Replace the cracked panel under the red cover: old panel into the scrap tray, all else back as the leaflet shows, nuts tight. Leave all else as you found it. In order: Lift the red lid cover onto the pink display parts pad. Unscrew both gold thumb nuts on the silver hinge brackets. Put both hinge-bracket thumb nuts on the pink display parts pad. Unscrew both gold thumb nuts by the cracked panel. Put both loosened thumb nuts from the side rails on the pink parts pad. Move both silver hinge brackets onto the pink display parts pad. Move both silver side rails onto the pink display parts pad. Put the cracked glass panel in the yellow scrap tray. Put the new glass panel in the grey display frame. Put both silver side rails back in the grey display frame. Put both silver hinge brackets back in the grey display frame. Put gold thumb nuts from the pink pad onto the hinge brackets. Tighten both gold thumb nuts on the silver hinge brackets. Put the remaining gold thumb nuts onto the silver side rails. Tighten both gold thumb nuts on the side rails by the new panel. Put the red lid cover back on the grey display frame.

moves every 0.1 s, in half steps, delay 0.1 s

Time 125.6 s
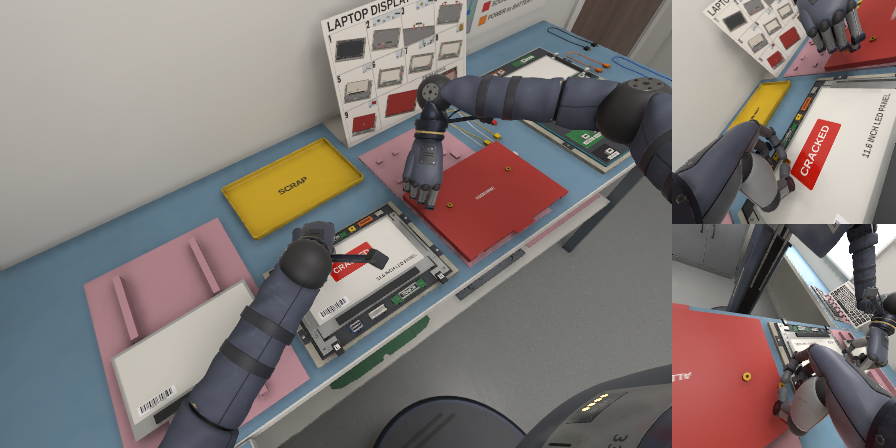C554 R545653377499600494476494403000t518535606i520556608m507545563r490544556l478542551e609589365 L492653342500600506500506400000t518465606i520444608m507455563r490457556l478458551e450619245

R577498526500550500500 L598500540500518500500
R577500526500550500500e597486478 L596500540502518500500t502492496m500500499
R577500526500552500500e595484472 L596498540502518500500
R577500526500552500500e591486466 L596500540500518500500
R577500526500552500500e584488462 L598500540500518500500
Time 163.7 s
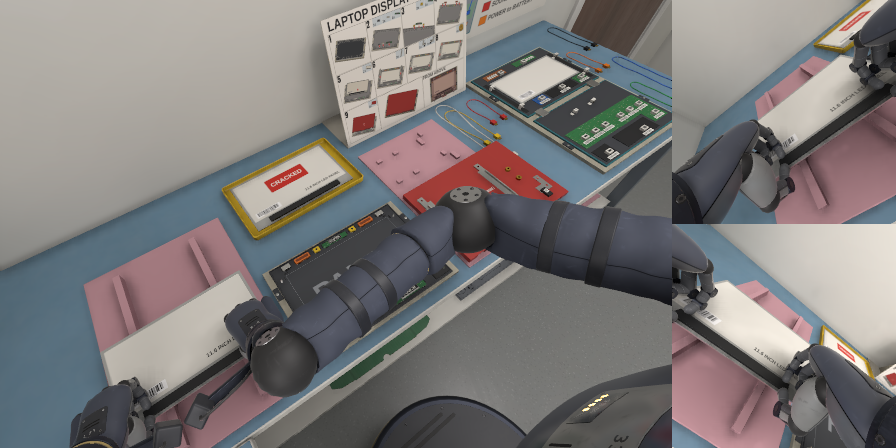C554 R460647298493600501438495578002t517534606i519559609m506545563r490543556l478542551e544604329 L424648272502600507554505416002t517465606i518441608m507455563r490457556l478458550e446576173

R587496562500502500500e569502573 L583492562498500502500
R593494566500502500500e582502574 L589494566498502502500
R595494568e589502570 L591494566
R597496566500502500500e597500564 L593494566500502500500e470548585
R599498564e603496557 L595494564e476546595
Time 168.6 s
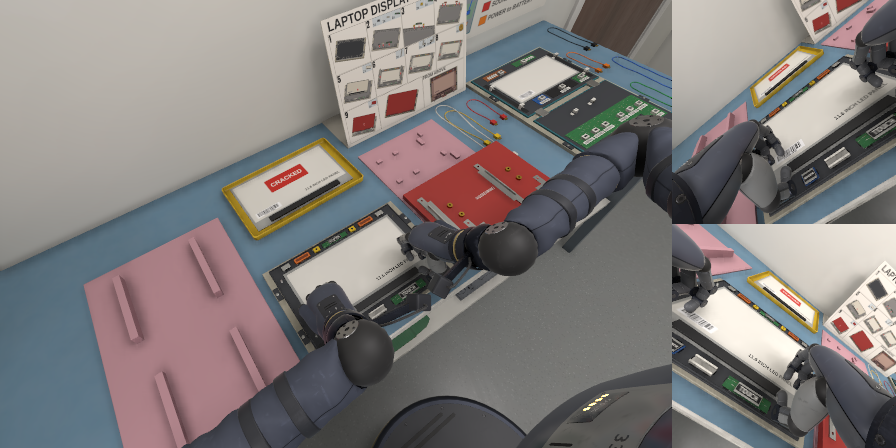C554 R533652336493600501441495580008t518531606i518564608m506544571r490541561l478539555e618602361 L495652311502600508551506414007t518469606i518437608m507456571r490460563l478460556e444613235

Rm500500502r500501503
Lr500500502l500500502
Rr500500501
Ll501500501
Lr500500501l501500501
hold
Ll500501501
hold
R500496500t500502500i500497500 L500496500t500499500i500501499
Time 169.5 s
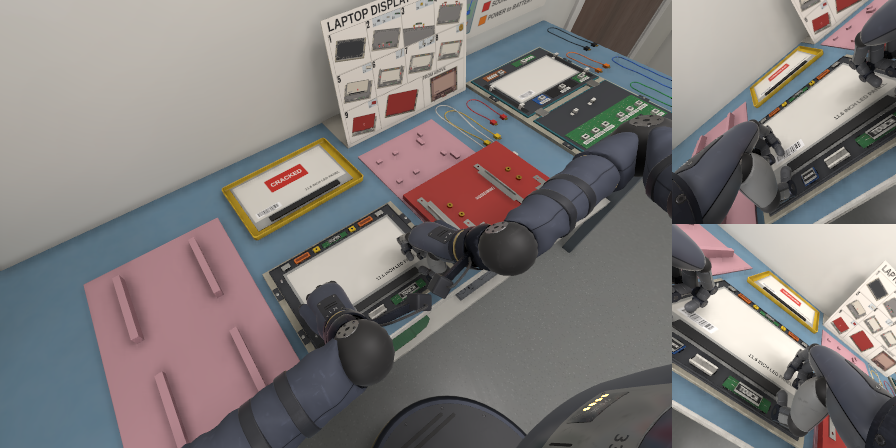C554 R533652336493600501441495580008t518531606i518564608m506543574r490540566l478539559e618602361 L495652311502600508551506414007t518469606i518437608m507456574r490460566l479461560e444613235

R502476502500498500500t500503499i500497499m500500499r500500499 L502474502t500497499i501504498r500500499l501500499
R508456510500492498500t500502500i500498500m499500500r499500500 L508454510498506498500t500498500i500502500r501500500l501500500e493476522
R528462537498476498500t500504498i501496498m500500499r500500499 L530464537498524498500t500497499i500503499r500500499l500500499e500476542
R551482564496458498500t500500501i500500501m500500501r500500501 L553482566498542498500t501494497i501506497m500500497r500500497l500500498e511484558
R564496579496448498500t500502499i500497499m500500499r500500499 L566494581496550498500t500501500i500500501m499500501r499500500l500500501e517488565
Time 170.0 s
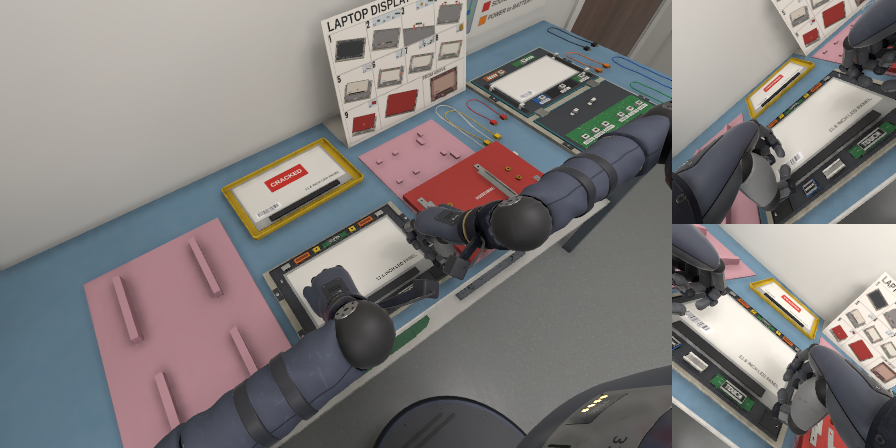C554 R536645341494600500431496572002t518534605i518560607m506543574r490540566l478539559e625596361 L499646316504600506540504409003t518466606i518440607m507456574r490460566l479461559e443610240

R566502583496446500500t500498501i500501501m500500501r500500501 L568500583498552498500i500498501r500500501l500500501e523488567
R562502577496450500500 L562504577498550496500
R553500570496456500500 L553502570500546496500
R549502566496458500500 L551502566500544496500
R549504566496458500500 L553504564498542496500
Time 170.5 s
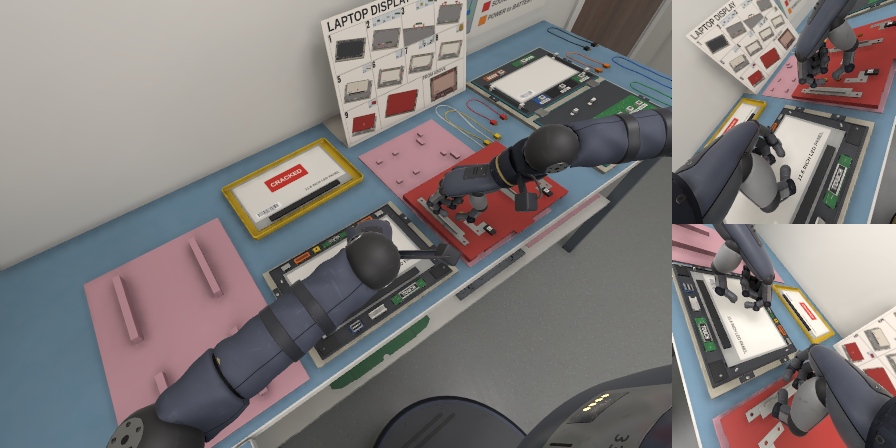C554 R553645361497600494406499534004t518533606i518561608m506543574r490540566l478539559e655583351 L517645337507600501495501400005t518467606i518439608m506456574r490460566l478461560e450607258

R551504566496458500500 L553504566500540498500
R549502564498458500500 L551504566500542498500
R553502566498454500500 L555504570498546496500
R562504577496446498500e475502519 L564504581498552496500
R564506585496442498500e457504530 L570506589498556496500
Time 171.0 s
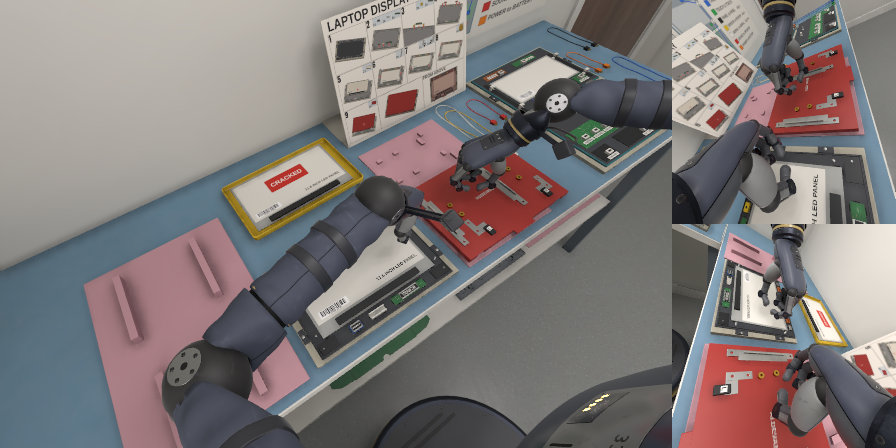C554 R568646379501600490400500493004t518533606i518561608m506543574r490540566l478539559e658581348 L532646355509599495455499411005t518467606i518439608m506456575r490460566l478461560e461603274

R560504581496444500500 L568506585498552496500e602472577
R551508564496454498500 L557510567500542496500e595464566
R534516538498470498500 L536514542502528498500e572478541
R517518517500484498500 L517518521502516500500e547496520
R504510506 L504512508
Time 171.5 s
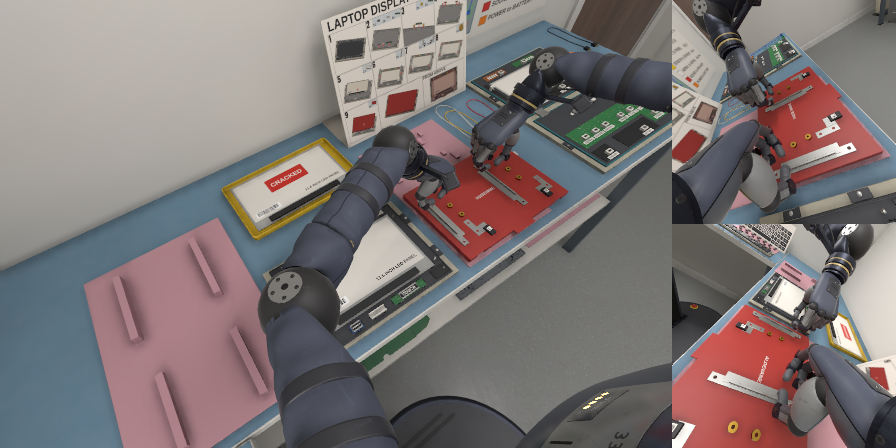C554 R581649396505599488410499456004t518533606i518561608m506543574r490540566l478539559e646584356 L546649372508599490425499433005t518467606i518439608m506456575r490460566l478461560e486597293

R500502500502498498500
R500500500
hold
hold
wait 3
R510508490498500504500 L507508486502500496500t500499500
